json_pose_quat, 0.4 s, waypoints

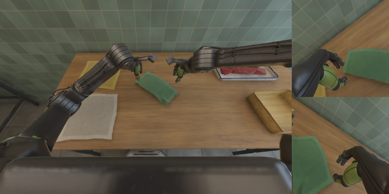R 485 -165 125, 3 8 -100, 100 -7 2, 32, tips 15 23 125, 24 70 125, 6 71 125, -10 40 66, -21 39 60. L 501 37 124, 0 -11 -99, -100 6 -1, 33, tips 15 -23 124, 24 -71 125, 6 -71 125, -10 -40 66, -21 -40 59. Base. Head 0 57. Camera 93 -1 541, 54 0 -84, 0 -100 0
{"right": {"position": [0.485, -0.165, 0.125], "rotation": [0.019, -0.729, -0.683, -0.035], "gripper": 0.032, "thumb": [0.015, 0.023, 0.125], "index": [0.024, 0.070, 0.125], "middle": [0.006, 0.071, 0.125], "ring": [-0.010, 0.040, 0.066], "little": [-0.021, 0.039, 0.060]}, "left": {"position": [0.501, 0.037, 0.124], "rotation": [0.035, 0.684, -0.728, 0.040], "gripper": 0.033, "thumb": [0.015, -0.023, 0.124], "index": [0.024, -0.071, 0.125], "middle": [0.006, -0.071, 0.125], "ring": [-0.010, -0.040, 0.066], "little": [-0.021, -0.040, 0.059]}, "base": [0.000, 0.000, 0.000], "head": [-0.002, 0.999]}

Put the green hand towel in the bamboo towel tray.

{"right": {"position": [0.492, -0.167, 0.126], "rotation": [0.025, -0.709, -0.704, -0.035], "gripper": 0.033, "index": [0.024, 0.071, 0.126], "ring": [-0.010, 0.040, 0.067], "little": [-0.021, 0.039, 0.059]}, "left": {"position": [0.495, 0.034, 0.125], "rotation": [0.039, 0.706, -0.706, 0.041], "thumb": [0.015, -0.022, 0.124], "little": [-0.021, -0.040, 0.058]}}
